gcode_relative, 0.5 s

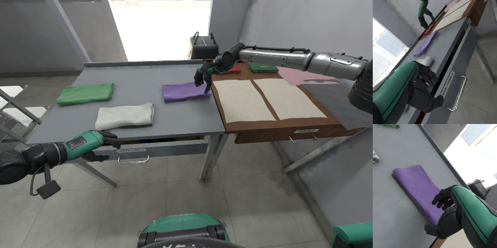R 670 -132 892, 5 3 -100, 88 48 6, 46, tips 15 16 124, 21 77 125, 4 78 125, -12 78 122, -27 80 109. L 388 235 838, 21 -17 -96, -71 65 -27, 31, tips 15 -25 124, 21 -73 125, 4 -69 125, -13 -70 122, -28 -72 109. Base. Head -5 42. Camera 147 -7 1266, 63 -6 -77, -9 -100 1

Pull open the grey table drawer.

T1 G91 G1 X0.0 Y0.0 Z0.0 A0.0 B0.0 C0.0 S46.4
T2 G91 G1 X-5.7 Y-12.3 Z-15.3 A-3.3 B-2.7 C10.4 S29.7
T2 M100 (thumb) 0.0 3.1 0.2
T2 M100 (index) 0.0 -0.1 0.1
T2 M100 (middle) 0.0 -1.6 0.0
